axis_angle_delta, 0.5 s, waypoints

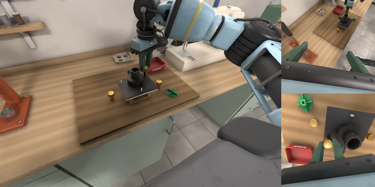R 567 -267 1028, 0 0 -100, -32 95 0, 25. L 484 240 1274, 37 -65 -67, -92 -36 -16, 110. Base. Head -29 45. Camera 189 -39 1306, 63 -34 -70, -48 -88 0

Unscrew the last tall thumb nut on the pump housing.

right position: -0.1 0.0 0.0; rotation: 0.00 0.00 -1.00 47.3; gripper: 4.0
left position: 0.0 0.0 0.0
base: 0.0 0.0 0.0
